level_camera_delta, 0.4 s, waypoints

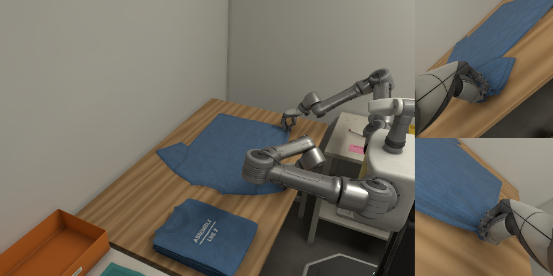R 464 1056 1757, 0 100 0, -90 0 44, 0, tips 19 52 130, 26 61 135, 7 59 134, -11 56 131. L 356 1055 1257, -1 100 1, 81 1 -59, 0, tips 21 -62 127, 29 -66 137, 6 -47 130, -11 -52 131. Base. Camera 1073, 0 54 84, 100 1 0

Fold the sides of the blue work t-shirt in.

R498489501499501496500t503527484i494478489m499491496r500500500 L495479503498499499500t501480487i492531486m500501500r500500500 B500500500
